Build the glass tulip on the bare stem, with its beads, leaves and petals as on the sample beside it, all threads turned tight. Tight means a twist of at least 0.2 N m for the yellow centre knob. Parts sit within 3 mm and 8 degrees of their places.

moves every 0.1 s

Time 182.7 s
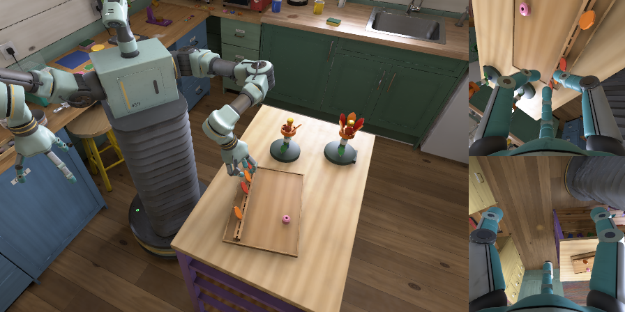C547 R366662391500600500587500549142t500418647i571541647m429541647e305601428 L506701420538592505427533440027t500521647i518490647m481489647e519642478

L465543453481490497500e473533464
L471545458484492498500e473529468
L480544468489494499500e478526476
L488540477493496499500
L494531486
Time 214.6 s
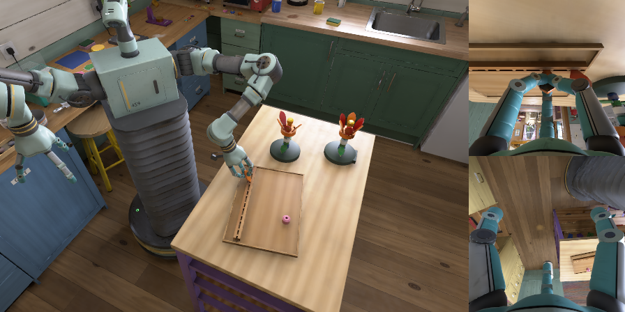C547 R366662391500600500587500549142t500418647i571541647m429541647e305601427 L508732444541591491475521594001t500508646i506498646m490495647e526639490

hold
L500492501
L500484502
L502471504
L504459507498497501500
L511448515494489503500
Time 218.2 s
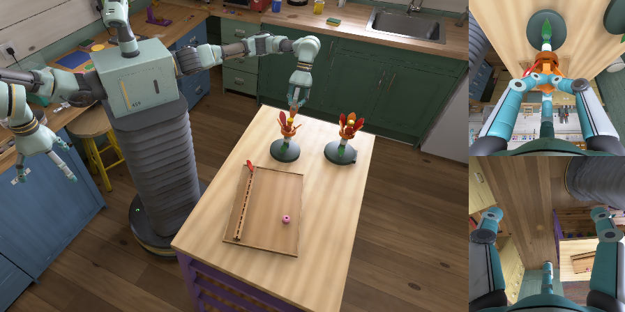C547 R366662392500600500587500549142t500418647i571541647m429541647e305601427 L561693503483589457597523510001t500508645i506498646m490495647e528660580

hold
L498501500
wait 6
L498498500
hold
hold
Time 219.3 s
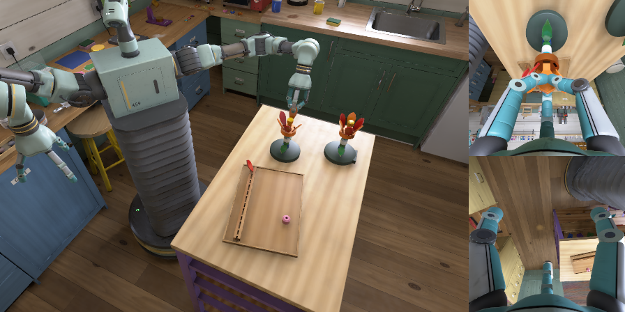C547 R366662392500600500587500549142t500418647i571541647m429541647e305601427 L560694502483589457597523511001t500508645i506498646m490495647e527661581

hold
L497501499500499499500
L496504499500498499500
L496508499
L497511500500498499500
L498513500
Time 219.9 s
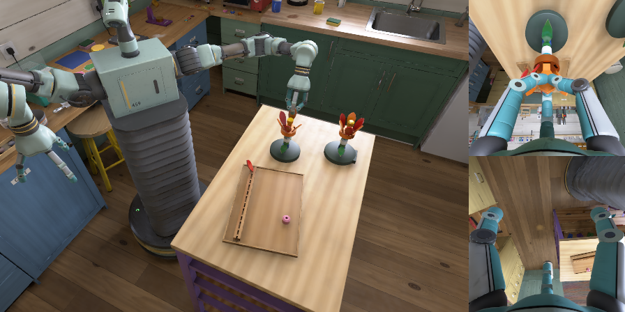C547 R366662392500600500587500549142t500418647i571541647m429541647e305601427 L560697502485589457597523513001t500508645i506498646m490495647e527661581

L498513500
L498509500
hold
hold
hold
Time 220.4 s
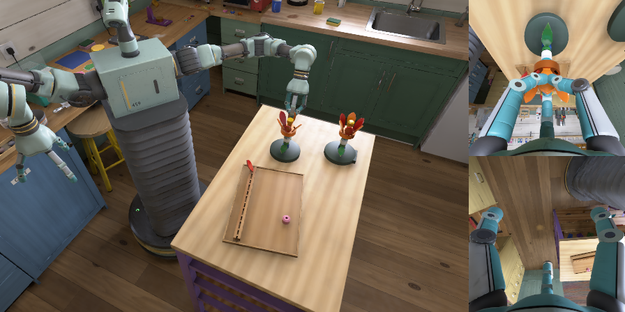C547 R366662392500600500587500549142t500418647i571541647m429541647e305601427 L560701502486589457597522513001t500508645i506498646m490495647e526662582

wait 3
Lt500493496i490503494m512507493
Lt500501500i499500500m501500500
Lt500502500i501499500m499499500
Lt500503500i502499500m498499500
L499499501t500503499i503498499m497499499
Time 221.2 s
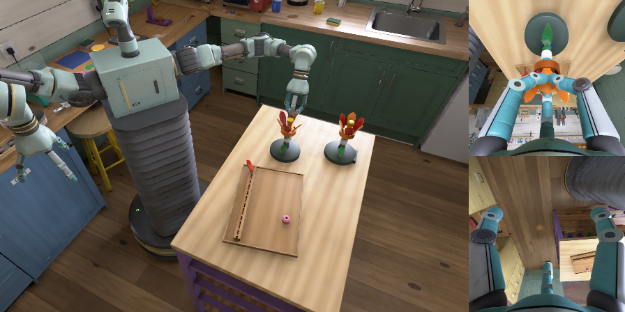C547 R366662392500600500587500549142t500418647i571541647m429541647e305601427 L560700502486589456597522513006t500511646i508498646m488494647e526662582

Lt500506500i507495500m496497499
Lt500506501i508494501
Lt500504501i506495501m498498500
hold
hold
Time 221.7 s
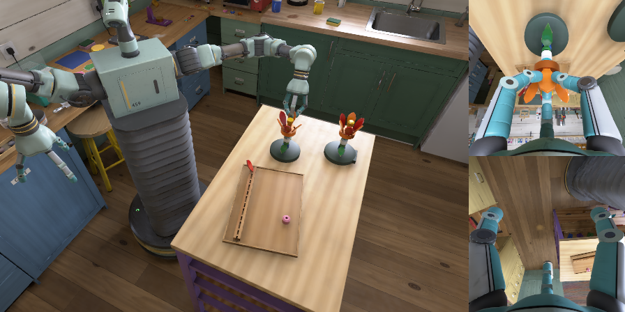C547 R366662392500600500587500549142t500418647i571541647m429541647e305601427 L560701502486589456597522513019t500517646i515492646m484491647e526662582

Lm501500500
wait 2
L499493503
L500486505t500504500i503498500m497498500
L498474506501501499500
L493464504501504497500
L480463493502511492500
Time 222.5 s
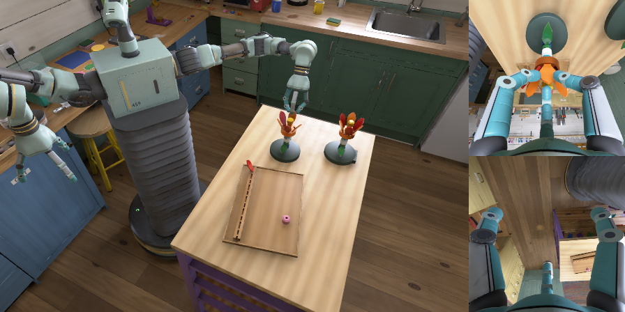C547 R366662392500600500587500549142t500418647i571541647m429541647e305601427 L560695503486589457597521513025t500521646i518490646m482489646e527662582

L466468479504520485500m499500500
L454478466507532476500
L448488459511543470500
L445497455514552467500
L445504454517557467500e521463447
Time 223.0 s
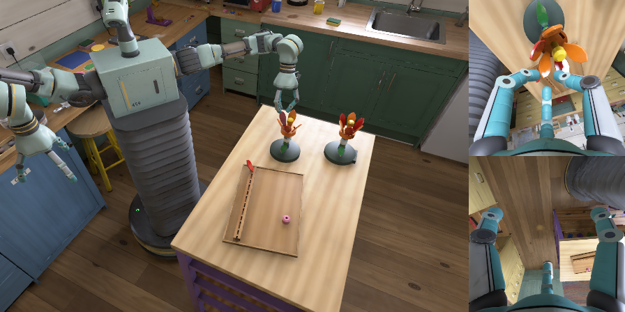C547 R366662392500600500587500549142t500418647i571541647m429541647e305601427 L545687492498595470596493473026t500521646i518490646m482489647e531654574

L446510454520559469500e520455436
L447514455523560472500
L448518456526560475500
L449521457529560478500
L451527458532560482500
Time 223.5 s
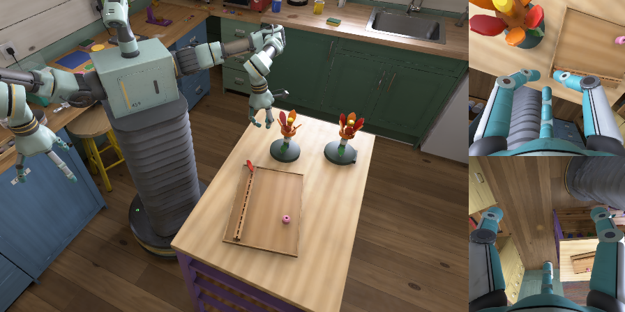C547 R366662392500600500587500549142t500418647i571541647m429541647e305601427 L526693475520598493541485410026t500521646i518490646m482489647e537637545

L453532459535559485500
L457538461537558488500
L460543464539555491500
L468548470536548494500
L476550477531539497500
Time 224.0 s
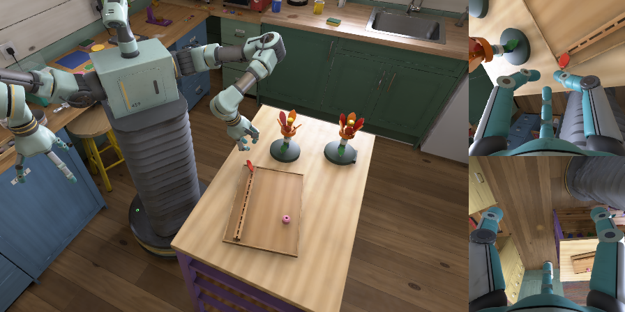C547 R366662391500600500587500549142t500418647i571541647m429541647e305601427 L510707461540590517470531410026t500521646i518490646m482489647e528627501

L485547485523528499500
L493542492515518500500
L498532497508510500500
L500522499
L501512500
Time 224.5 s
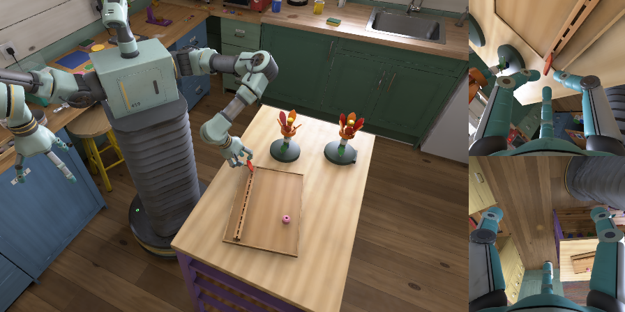C547 R366662391500600500587500549142t500418647i571541647m429541647e305601427 L507723457547585525449549429026t500521646i518490646m482489647e521635484

L500506501
hold
hold
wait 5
L501499502
L502499502
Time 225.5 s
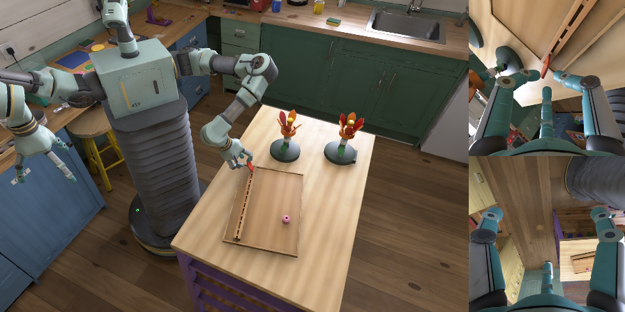C547 R366662391500600500587500549142t500418647i571541647m429541647e305602427 L507725456547585525449549430026t500521646i518490646m482489647e521636483

hold
hold
hold
hold
L503502501
L505506502
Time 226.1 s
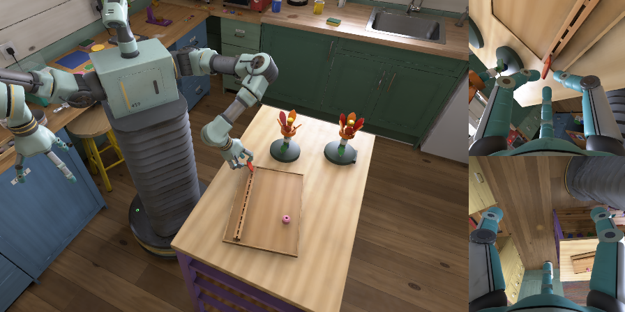C547 R366662391500600500587500549142t500418647i571541647m429541647e305602427 L507725457547585525449549430026t500521646i518490646m482489647e521636484

L509512504
L511515505
L511516505
L509514505
L506509504
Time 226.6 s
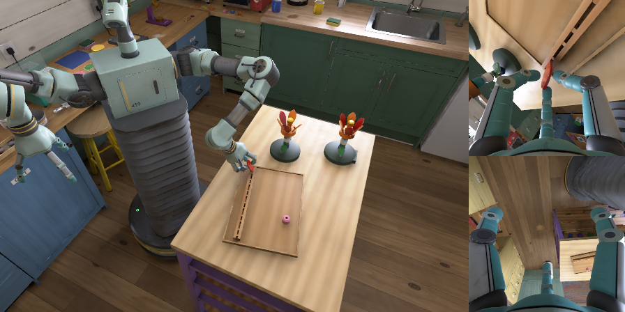C547 R366662391500600500587500549142t500418647i571541647m429541647e305602427 L511730458547585525449549430026t500521646i518490646m482489647e523640485

L503504503499500501500
hold
Lt500497500i497501500m504502500
Lt500496500i496502500
Lt500496500m504502500
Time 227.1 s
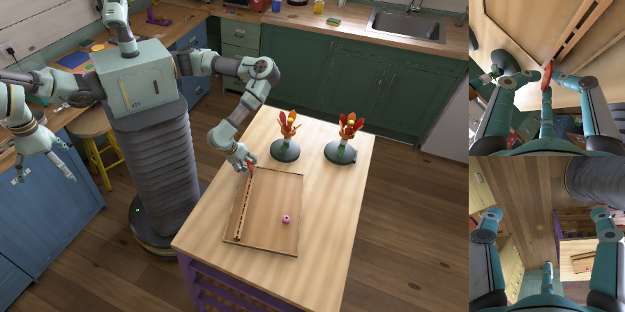C547 R366662391500600500587500549142t500418647i571541647m429541647e305602427 L512731458546585524448548429022t500519646i517490646m484491647e524640486

Lt500496500i496502500m504503500
Lt500496500i496502500m504503500
Lt500496500i496502500m504503500
Lt500496500i496502500m505502500
Lt500496500i496502500m505502500
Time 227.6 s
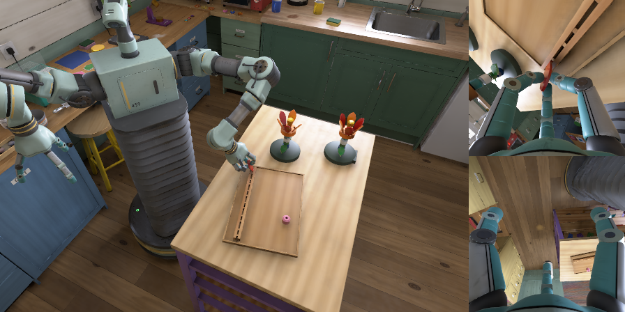C547 R366662391500600500587500549142t500418647i571541647m429541647e305602427 L512731458546585524448548429010t500513646i512493647m489494647e524640486

Lt500496500i496503500m505503500
Lt500501500i500500499m506503499
Lt500499500i498502499m503501499
Lt500493496i490506494m509504494
Lt500487494i482510490m516508489
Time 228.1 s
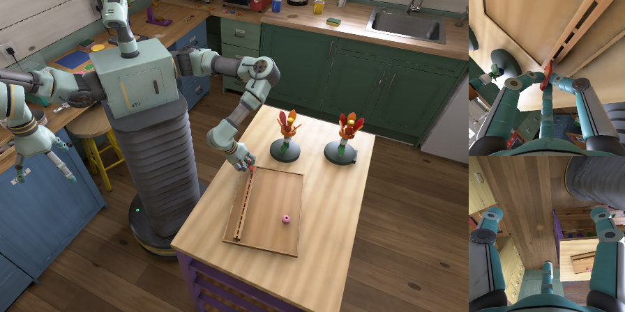C547 R366662391500600500587500549142t500418647i571541647m429541647e305602427 L512731458546585524448548429004t500510646i511494647m493497646e524640486

Lt500484491i478512485m520511485
Lt500486492m519509486
Lm519509487
Li479512486
Lm518508488
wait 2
L500492501
L500484501
L500471501500499500500
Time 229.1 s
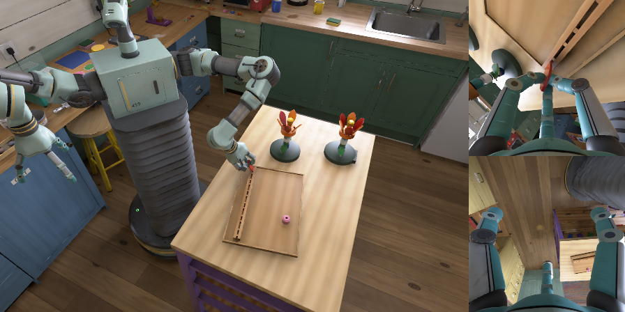C547 R366662391500600500587500549142t500418647i571541647m429541647e305602427 L512730458546585524448548429001t500508645i510495646m494498645e524639486

L500460502499498500500
L501451502496495500500m519507488
L504446504491489500500
L511442507483477500500
L518439511475464501500
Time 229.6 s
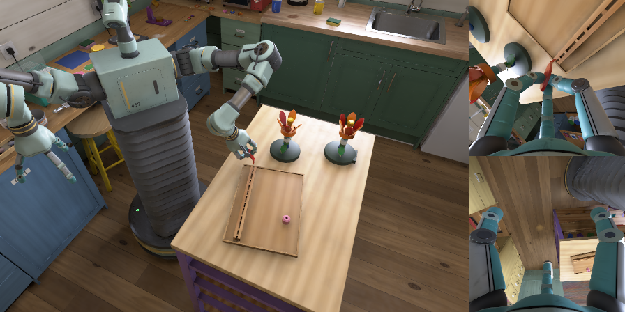C547 R366662391500600500587500549142t500418647i571541647m429541647e305602427 L512713458544587522456542421001t500508645i510495646m494498645e525628494

L525441515470453503500
L530444518467445505500
L535449521467440508500
L538453523468437510500i479512485m519506488
L541457524471435512500
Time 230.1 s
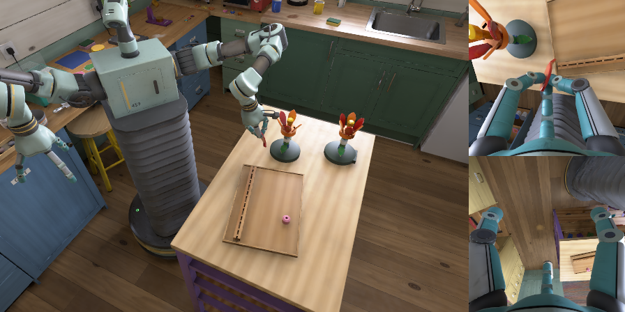C547 R366662391500600500587500549142t500418647i571541647m429541647e305602427 L522694463528595510511507401001t500508645i510495646m494498645e534627524

L543460525474434514500
L544463526477434517500
L546465527480434519500
L547468528483434521500
L549472529486434524500
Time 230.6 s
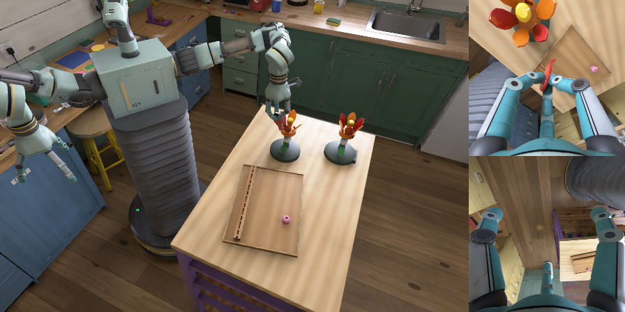C547 R366662391500600500587500549142t500418647i571541647m429541647e305602427 L540679473504599490589492454001t500508645i510494646m494498645e537635547

L550476530489434526500
L551480531492434529500i478513485m519505489
L551487532496435531500
L550495533499436533500e499506509
L547508533502438535500
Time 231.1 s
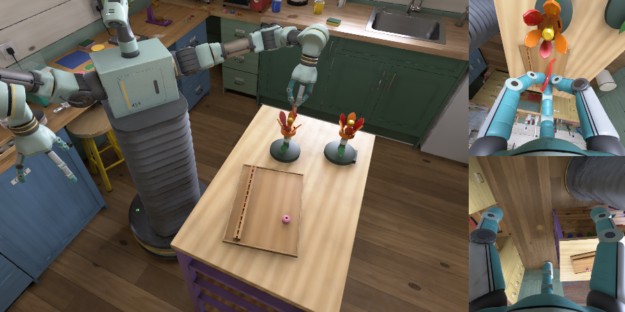C547 R366662392500600500587500549142t500418647i571541647m429541647e305601427 L559672484481595474589528537001t500508645i510494646m494498646e536641556

L542521531504441536500
L530536526505449534500
L517546519506458529500
L505547512505470521500
L497543507504481513500
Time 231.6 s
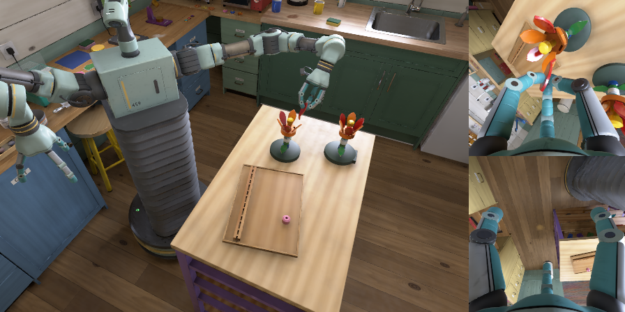C547 R366662392500600500587500549142t500418647i571541647m429541647e305601427 L570685492464585461530550581001t500508645i510494646m494498646e536647558

L494532504502489507500
L494522502t500488493i478513484m519504488
hold
L497505501
hold
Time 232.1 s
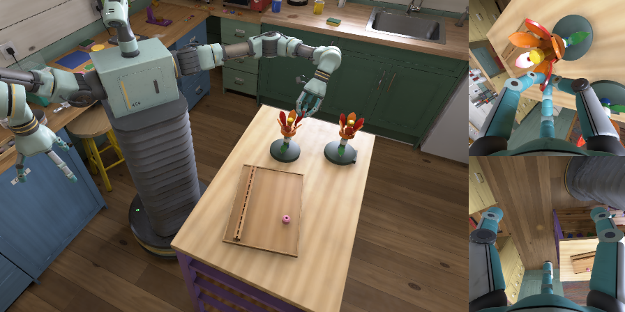C547 R366662392500600500587500549142t500418647i571541647m429541647e305601427 L569694493462583459519550584001t500508645i510495646m494498646e536651561

L498499501500500500500
hold
hold
Li477513484m519503489
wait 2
L499499500
hold
L497502500501500499500
L496505499503500499500
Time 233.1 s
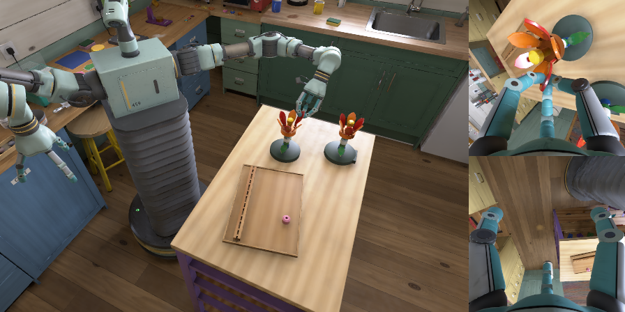C547 R366662392500600500587500549142t500418647i571541647m429541647e305601427 L568694493462583459519550584001t500508645i510494646m494498646e536651561

L496508500t500487492i479512486m518510486
L497511500
L498512500
L498513500
Lm518508487
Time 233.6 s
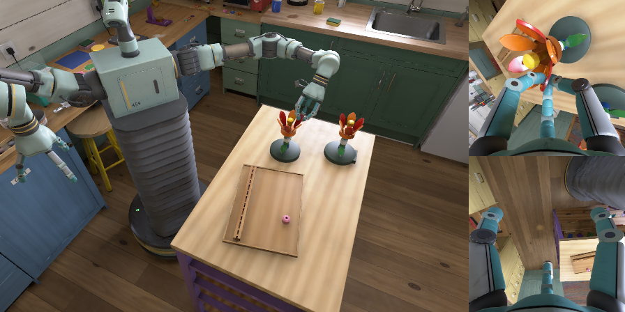C547 R366662392500600500587500549142t500418647i571541647m429541647e305601427 L568699493463584461520548586001t500508645i510495646m494499645e536652561

hold
hold
L499499501
hold
hold
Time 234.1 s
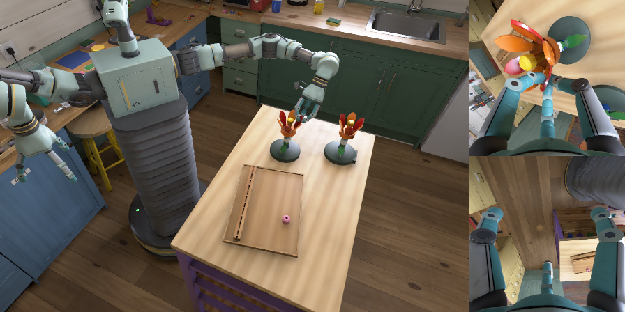C547 R366662392500600500587500549142t500418647i571541647m429541647e305601427 L568700493463584461520548586001t500508645i510494646m494498645e536652561

hold
hold
L498499500
L497499500
hold
L497499500
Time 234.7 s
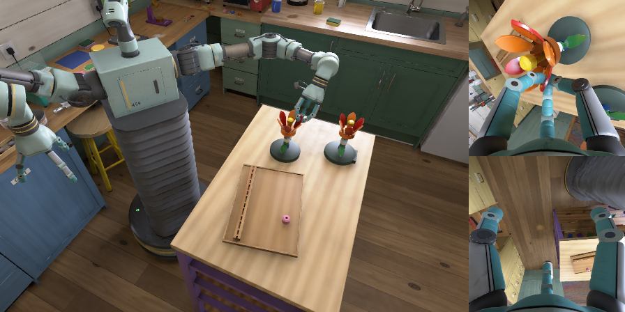C547 R366662392500600500587500549142t500418647i571541647m429541647e305601427 L568700493463584461519548586001t500508645i510494646m494498645e536652561

hold
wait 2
Lt500493497i489507494m510504495
Lt500500501i499500500m501500500
Lt500502500i501499500m499499500
Lt500503499i502499499m498499499
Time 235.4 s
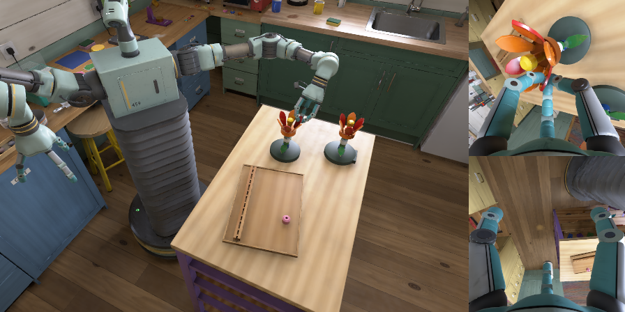C547 R366662392500600500587500549142t500418647i571541647m429541647e305601427 L568700493463584461519548586003t500509646i511494647m493498646e536652562

Lt500504499i502499499m497498499
Lt500506500i504498499m493496500
Lt500506501i504498500m493495501
Li502499500
Lt500502501m497497501
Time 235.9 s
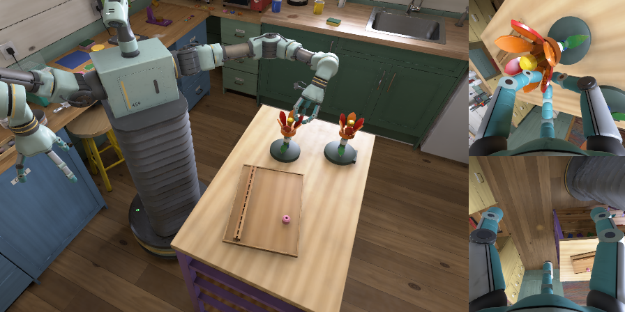C547 R366662392500600500587500549142t500418647i571541647m429541647e305601427 L567701493463584461520548586018t500516646i516491646m486493646e536653562

hold
hold
hold
L501493503
L503486505t500505500i504498500m496497500
L504475508501500499500t500514500i511493500m488493500
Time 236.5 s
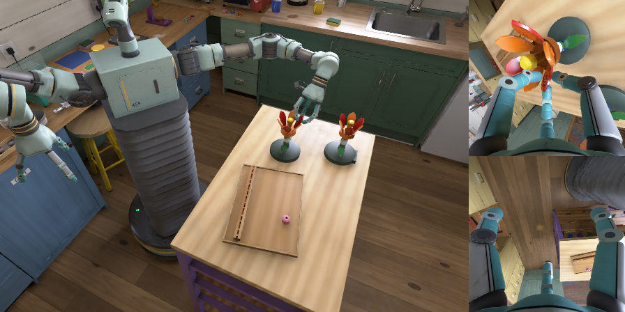C547 R366662392500600500587500549142t500418647i571541647m429541647e305601427 L568699493463584461520548586020t500518646i516491646m484491646e536652562

L501465508502500498500t500520500i517490500m483490500
L485463504507500493500
L466465499512500488500
L447469497518500482500
L435471499522500478500
